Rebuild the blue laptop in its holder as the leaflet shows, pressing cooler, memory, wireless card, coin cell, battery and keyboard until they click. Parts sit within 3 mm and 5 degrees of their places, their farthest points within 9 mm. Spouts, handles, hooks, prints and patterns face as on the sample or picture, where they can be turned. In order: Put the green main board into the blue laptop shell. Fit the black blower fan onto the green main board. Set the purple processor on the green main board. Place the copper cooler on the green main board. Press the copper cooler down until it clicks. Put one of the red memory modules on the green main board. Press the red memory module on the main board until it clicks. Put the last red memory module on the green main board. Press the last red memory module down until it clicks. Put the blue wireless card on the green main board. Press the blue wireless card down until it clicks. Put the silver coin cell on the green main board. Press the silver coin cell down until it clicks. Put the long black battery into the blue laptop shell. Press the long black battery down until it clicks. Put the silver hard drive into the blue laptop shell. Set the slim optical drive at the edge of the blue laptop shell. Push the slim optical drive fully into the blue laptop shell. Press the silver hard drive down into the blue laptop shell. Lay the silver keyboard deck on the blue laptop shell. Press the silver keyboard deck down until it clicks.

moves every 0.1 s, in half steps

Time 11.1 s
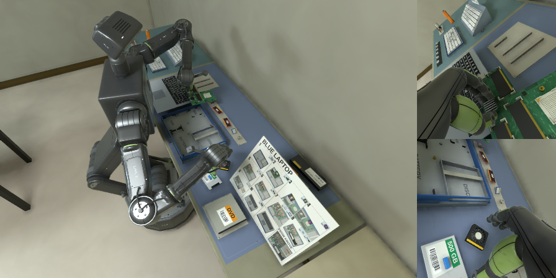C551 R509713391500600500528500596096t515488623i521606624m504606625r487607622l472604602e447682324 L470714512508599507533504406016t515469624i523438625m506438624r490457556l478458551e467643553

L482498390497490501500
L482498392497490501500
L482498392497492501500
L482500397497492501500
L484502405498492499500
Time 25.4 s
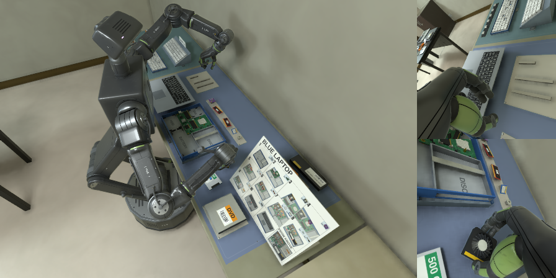C551 R516725404500600500520500598049t515514624i524578626m506578626r490541557l478541552e457695334 L498689541500600500594500466026t515474624i523433626m507433625r490459566l479460559e455626559

R492450516500464500500
R485456531500464500500r499502499l500500499
R480468542499464502500
R478480548499464502500
R476490551502464501500
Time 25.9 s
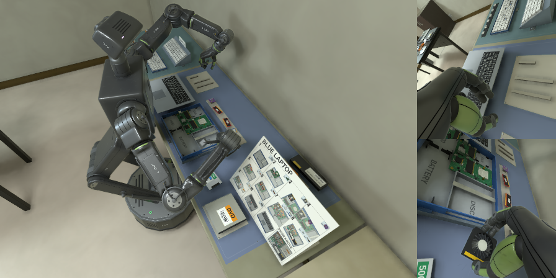C551 R512717413500600499485501599049t515514624i524578626m506578626r490543556l478542551e468695341 L498689541500600500594500465026t515474624i523433626m507433625r490459566l479460559e455626559

R475494553502464501500
R475498553500464500500
R476498551500466500500
R476498551500466500500
R476498551502464501500
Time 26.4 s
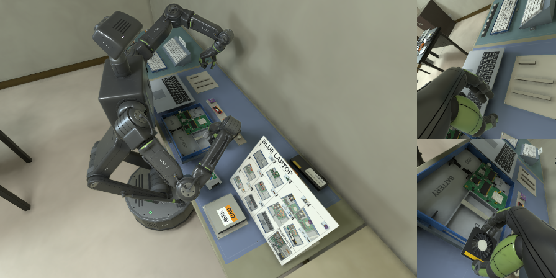C551 R506716426500600500456501590049t515514624i524578626m506578626r490543556l478542551e478699353 L498689541500600500594500465026t515474624i523433626m507433625r490459566l479460559e455626559

R476498551502464501500
R475498553500464500500t502513499m500493498e537496549
R475498553500464500500e538484544
R477498549500466500500e537480541
R476498551500466500500e537478546
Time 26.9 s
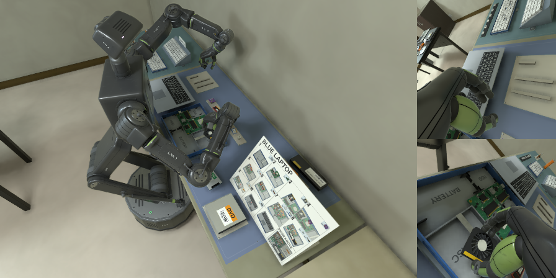C551 R499717442500600499426501567049t516514625i524578626m506578625r490543556l478542551e488697366 L498689541500600500594500465026t515474624i523433626m507433625r490459566l479460559e454626559

R476498551500464500500e536478550
R476496551502464501500e533476551
R476498551502466501500e532474553
R476498551502466501500e530472556
R476498551500464500500e525478564
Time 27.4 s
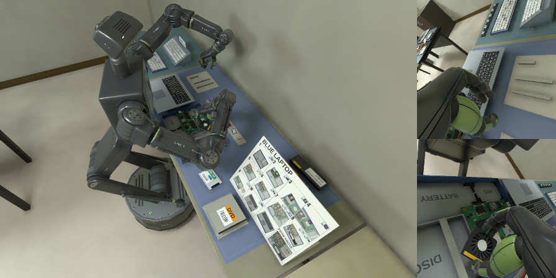C551 R493716456500600499408500539049t516514625i524578626m506578625r490543556l478542551e497690380 L498689541500600500594500465026t515474624i523433626m507433625r490459566l479460559e454626559

R476498551501464498500e521480567
R474498550501464498500e519474565
R476498551502464501500t500513498m500494499e518466567
R476496551502464501500e514464569
R477496549500466500500e510464572
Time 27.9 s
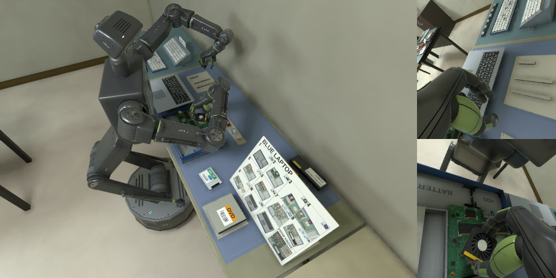C551 R486716471500600499400500505049t516514624i524578626m506578625r490543556l478542551e502683399 L498689542500600500594500465026t515474624i523433626m507433625r490459566l479460559e454626559

R477498549500466500500e506462571
R476498551503464499500e501462575
R475498548503464499500e495464576
R475498548500464500500e489464579
R478502548500466500500e483464580
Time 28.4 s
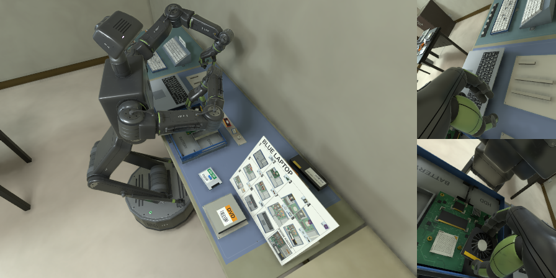C551 R480717483501600499403500475049t516514624i524578626m506578625r490543556l478542551e501673419 L498689542500600500594500465026t515474624i523433626m507433625r490459566l479460559e454626559

R480510542501468498500e481468569
R483514532503470499500e481476554
R490510515503482499500e488488533
R496502502
R499498497500500500500
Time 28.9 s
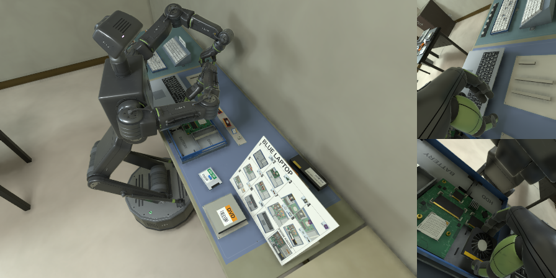C551 R477720491501600500411501455049t515514624i524578626m506578625r490543556l478542551e497667431 L498689542500600500594500465026t515474624i523433626m507433625r490459566l479460559e455626559

hold
hold
hold
hold
R498498496
R499498494
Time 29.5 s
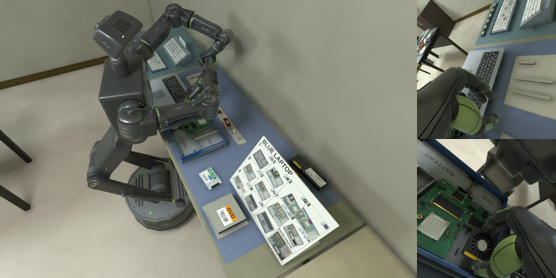C551 R477719491501600500411501455049t515514624i524578626m506578625r490543556l478542551e497667431 L498689542500600500594500466026t515474624i523433626m507433625r490459566l479460559e455626559

hold
hold
hold
R492502497500498500500
R489506498
R491514499500498500500
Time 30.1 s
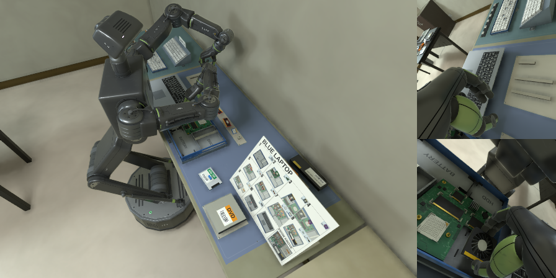C551 R476720490501600500411501455049t515514624i524578626m506578625r490543556l478542551e497668431 L498689542500600500594500465026t515474624i523433626m507433625r490459566l479460559e455626559

R497520498
R499522497
R499520497
R497512498
R498504499t499510499i500495499m500495499
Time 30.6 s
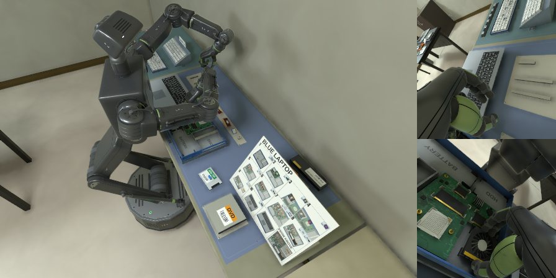C551 R476726490501600500411501454049t516514624i524578625m506578625r490543556l478542551e496671431 L498689542500600500594500466026t515474624i523433626m507433625r490459566l479460559e455626559

R498500499t500503500i500499500m500498500
Rt500499500i500501500m500501500
Rt500497500i500504500m500504500
hold
hold
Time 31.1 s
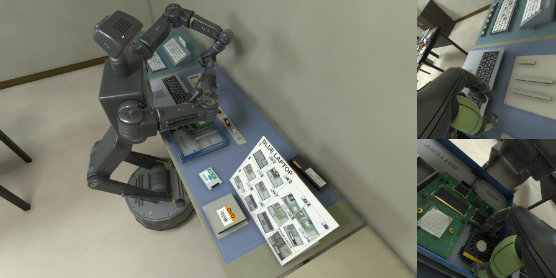C551 R476726491501600500411501454054t515511624i524579625m506579625r490543556l478542551e496671431 L498689542500600500594500465026t515474624i523433626m507433625r490459566l479460559e455626559

Ri500503500m500503500
Ri500503500
Ri500504500m500503500
Rm500503501
R498500496
Ri500505501m500503501
Lt500504501i500495501m499503498
Lt500515502i498482502m499516486
Ri501506500 Lt500529501i495471500m499521470
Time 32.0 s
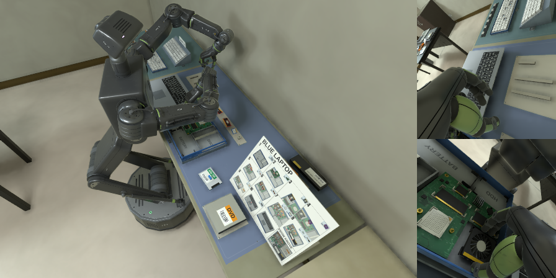C551 R476726490501600500411500454056t515510624i523580626m506582625r490543556l478542551e496671431 L498689542500600500594500466035t515483626i523421628m506444616r490459566l479460559e455626559

Lt500532498i495470497m500518459
Ri501507500 Lt501524496i494479496m501507466
Lm501502483
Lm500501494
Ri501508499m500503500 Li499500500m500500497
hold
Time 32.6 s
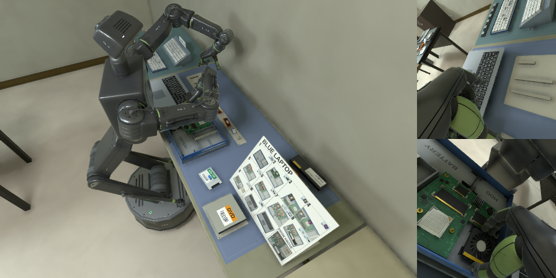C551 R476726491501600500411501454056t515510624i524581625m506582625r490543556l478542551e496671431 L498689542500600500594500466072t515512623i515394624m506457575r490459566l479460559e454626559

hold
Ri501508500m500503501
Rt501500500
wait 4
Ri501508501
hold
R495498497
R495492497i501509500
R495482497
R498472496i500500499m500501500r500499501l500500501
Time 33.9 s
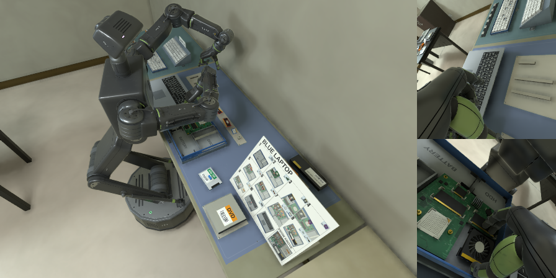C551 R476724490501600500411501454062t516510624i525589626m506585626r490543556l478542551e497670431 L498689542500600500594500466072t515512623i515394624m506457574r490459566l479460559e454626559

R508466491t499500500i499494500m500498500r500498504l501499504
R522464478t499501500i499494500m500498499l500499503
R540468462r500499506l501498505e519474467 L501508488500494500500t500485502i500510502
R558478442i500498500r500499505l500500503e524476449 L505526470500482500500t500483499i500511502
R570486431r500499504l500501503e524470442 L508542455500472500500t500484496i500513500
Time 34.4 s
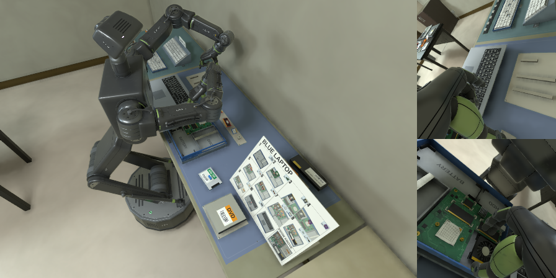C551 R484716483501600500411501454057t515511624i524583626m506583625r490541562l478540556e501665423 L498692539500600500596500471056t516501624i515403626m506457574r490459566l479460559e456627558

R576492425r500499503l500500502e521472442 L511552447502464501500t500489489i500511493
R577492427r500500502e517468442 L510556445500462500500t500489484i499511488
R576494425e514468447 L509556446500462500500t500492489i501511484
R576492425500500500500l501500501e509478451 L508556448500462500500t500494493i501508489e514522490
R576490425l501500501e505486456 L508556448500464500500t500496498i500501501e528528483
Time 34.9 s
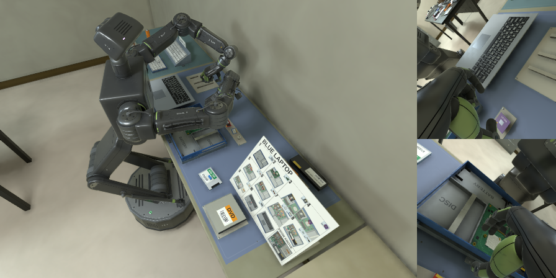C551 R506715463501600500411501454056t515511624i524582626m506583625r490540566l478540558e506657407 L501707525500600500600500506030t516484608i516422609m506457574r490459566l479460559e464635553

R575494427e505478467 L510560452500464500500t500499499i499500500
R579496425l500499501e503480471 L509566458500462500500t500496499i501505496m500500499
R576492428500500500500e501486477 L505562470499466497500t500500499i500501495m500499500
R565494435 L499556483498472499500t500497499i500499500m501500500
R556494444 L497542493500478500500t500501500i500499500m500500501
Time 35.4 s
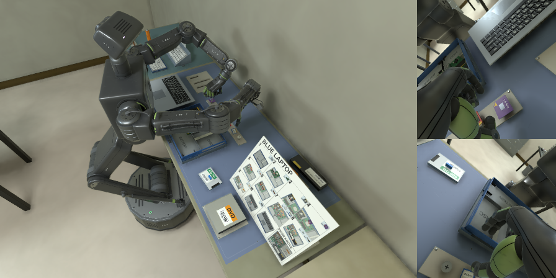C551 R527713444500600500411500454056t515511624i524582626m506583625r490540566l478539560e506653399 L503725515500600500593500537026t516481606i516423608m506456574r490459566l479460559e469645551

R545494453 L498518499
R531496468
R513498484 L498498499
hold
hold
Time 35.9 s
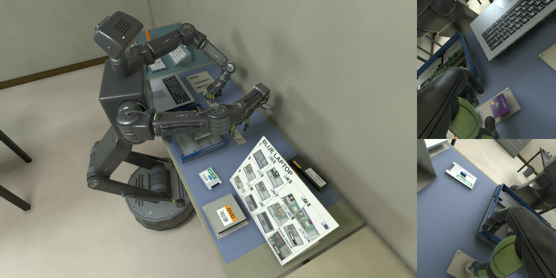C551 R534713437500600500411500454056t515511624i524582626m506583625r490540566l478539560e506654397 L504728515500600500591500541027t516482606i516424607m506456575r490459566l479460559e469646551

hold
hold
L498496499
R497498501 L498496496
hold
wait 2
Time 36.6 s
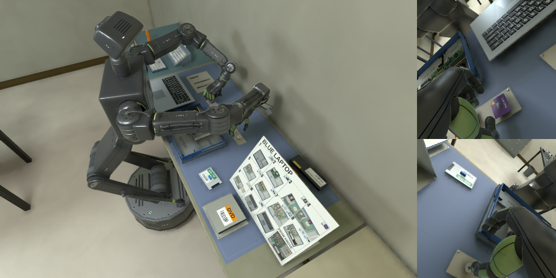C551 R534713438500600500411500454056t515511624i524582626m506583625r490540566l478539560e506654398 L503727515500600500591500541027t516482607i516424607m506456575r490459566l479460559e469646551

L499516497498500499500
L498532496498502499500
L498532496
L499522497
L498512499
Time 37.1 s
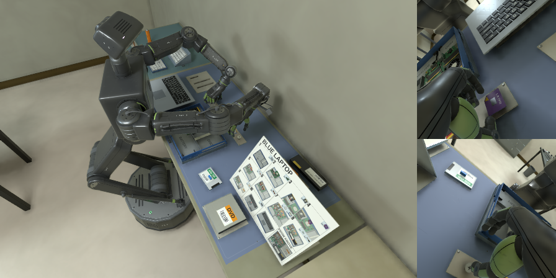C551 R534713438500600500411500454056t515511624i524582626m506583625r490540566l478539560e506654398 L504734514500600499592500540027t516482607i516424607m506456575r490459566l479460559e470650550

hold
hold
Lt501495500i501505500
hold
hold
Li500505501
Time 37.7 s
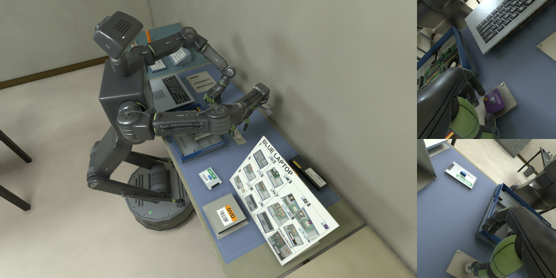C551 R534713438500600500411500454056t515511624i524582626m506583625r490540566l478539560e506654398 L504734514500600500592500540020t517477607i517429607m506456575r490459566l479460559e470650550

hold
Lt500498500i500505500
Lt500497500i500501500
Lt500499499i501503499m500500499r500500499
Lt500499499i500503499m500500497r500500497l500500498
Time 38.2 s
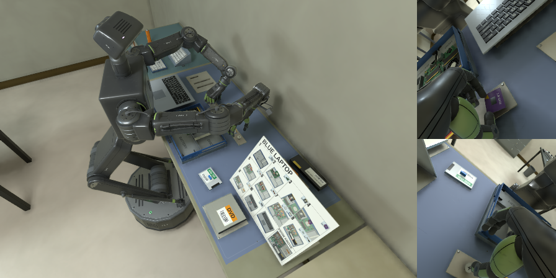C551 R534713438500600500411500454056t515511624i524582626m506583625r490540566l478539560e506654398 L504734514500600500592500540015t517475607i517433608m506456574r490459566l479460559e470650550

hold
Lt500498499m500500497r500500497l500500497
Li500503499m500500497r500500497
Lm500500497r500499498
L498496499t500498500l500499499
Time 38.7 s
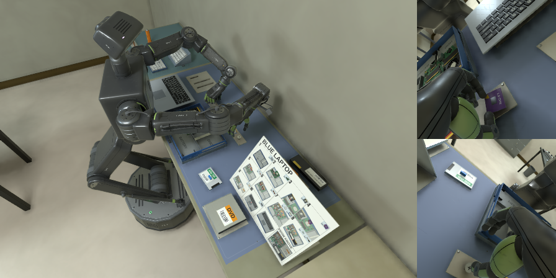C551 R534713438500600500411500454056t515511624i524582626m506583625r490540566l478539560e506654398 L504734514500600500592500540015t517475606i517434608m506456569r490459561l479460556e470650550

L498490499
L498484499
L498480499
L497476498500504500500
L496466495500516500500t500498499i500503500
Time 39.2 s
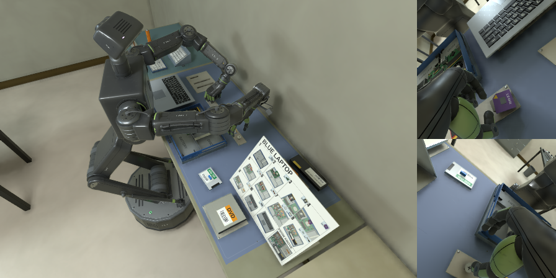C551 R534713438500600500411500454056t515511624i524582626m506583625r490540566l478539560e506654398 L504731514500600500592500539012t517473606i518437607m506456569r490459561l478459555e469648551

L495456489500528500500i500502500
L490460475500534500500i500502500
L483470460502536501500t500496501i500504501m500500506r500501505l500501504
L479482452502538501500
L478488450500538500500t500496500i500505500
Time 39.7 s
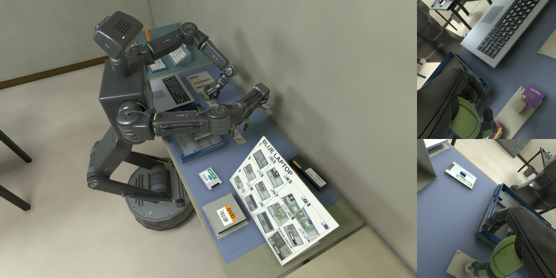C551 R534713437500600500411500454056t515511624i524582626m506583625r490540566l478539560e506654398 L500722506500600500600500506005t517469607i518441608m506457574r490460565l478460559e472643545

L480494451500536500500t501496500i501505500
L486496467502522501500i501505500
Lt500497500i501505500
Lt500497500
L497498501500500500500t500499500i500500499
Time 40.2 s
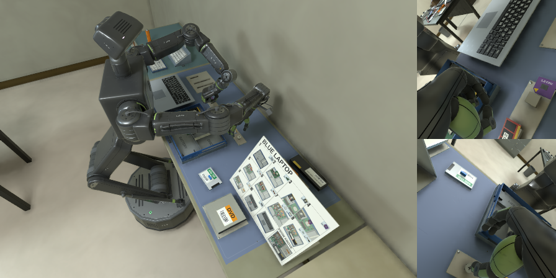C551 R534713437500600500411500454056t515511624i524582626m506583625r490540566l478539560e506654398 L498721500499600501600501492000t518464607i519448608m506457574r490460566l478460559e475642540

L498490511500494500500t499512500i497482499
L498478528500484500500t498518501i497478500
L501476549500474500500t498515500i497481500
L501484568498468499500t499508500
L501496578498466499500t500503499
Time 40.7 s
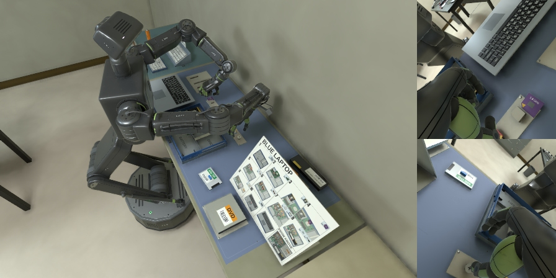C551 R534713437500600500411500454056t515511624i524582626m506583625r490540566l478539560e506654398 L498718512500600500599500513026t516481607i516425608m506456574r490460566l478460559e469640548

L500506577500466500500
L499522567500468500500
L501540553500468500500
L500548533501472498500
L498546513501476498500e493538514
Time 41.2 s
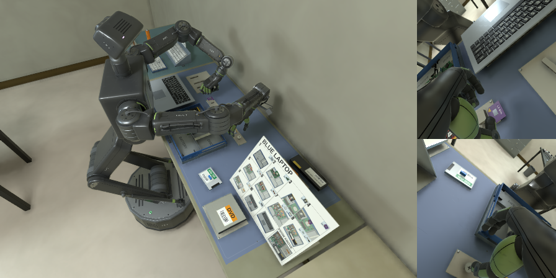C551 R534713438500600500411500454056t515511624i524582626m506583625r490540566l478539560e506654398 L499727527500600500591500541027t516482606i516424608m506456574r490460566l478460559e462646559

L499532502501484498500e497530508
Le502516501
L498498496500500500500
hold
hold
hold
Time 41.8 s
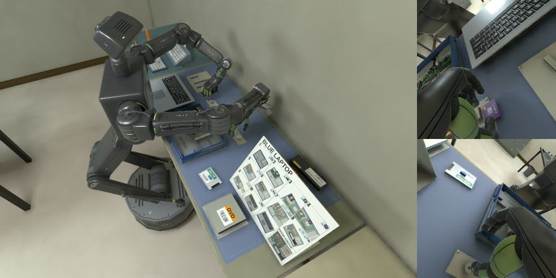C551 R534713438500600500411500454056t515511624i524582626m506583625r490540566l478539560e506654398 L499730526500600500589500545027t516482606i516424608m506456574r490460566l478460559e461650560

L499516497
L499532494
L499534494
L499522497
L498510499
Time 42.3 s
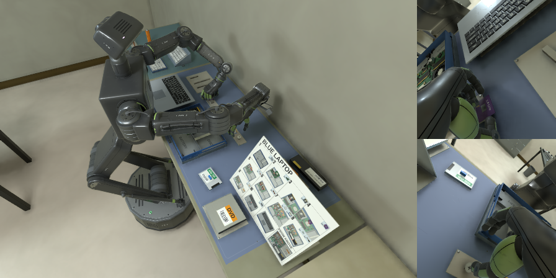C551 R534713438500600500411500454056t515511624i524582626m506583625r490540566l478539560e506654398 L499737526500600500589500545027t516482606i516424608m506456574r490460566l478460559e463654559

hold
hold
Lt501496500i501505500
hold
Lt500496500i500505500
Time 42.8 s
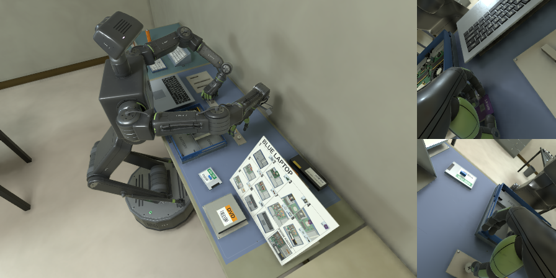C551 R534713438500600500411500454056t515511624i524582626m506583625r490540566l478539560e506654398 L499737526500600500589500545021t517479606i517429608m506456574r490460566l478460559e463654559

Li500505500
Lt500498500i501505500
Lt500502500i501505500
Lt500500499i500501500
Lt500497499i500502499m500500498r500500498l501500499
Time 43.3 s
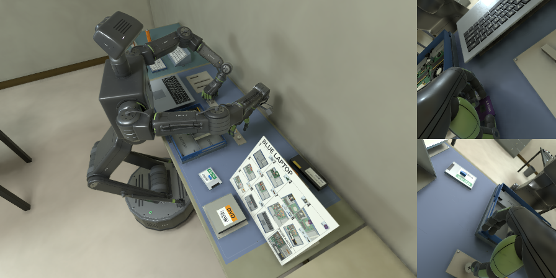C551 R534713438500600500411500454056t515511624i524582626m506583625r490540566l478539560e506654398 L499737526500600500589500545019t517479606i518433608m506456574r490460566l478460559e463654559

Lt500496499m500500497r500500497l501500497
Lt500496500i500503499m500500497
Lt500497499m500500497r500500497
Lm500500497r500500497l500500498
Lm500500497l500500498
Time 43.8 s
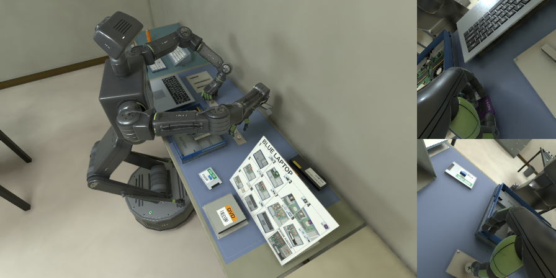C551 R534713438500600500411500454056t515511624i524582626m506583625r490540566l478539560e506654398 L499737526500600500589500545018t517477607i517432608m506456569r490460561l479460555e463654559

L497494498
L497488498m500500497r500499498l500499499
L499482497
L499478497
L498470499500508500500
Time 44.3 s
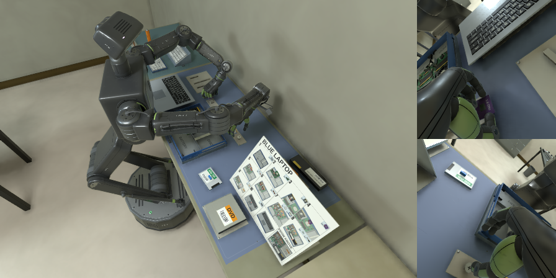C551 R534713438500600500411500454056t515511624i524582626m506583625r490540566l478539560e506654398 L499734526500600500589500545018t517477607i517431609m506456566r490459559l479459554e462652559

L497460498500522500500
L498454489501532498500
L497456476501534498500
L493464464500534500500
L490476457502536501500
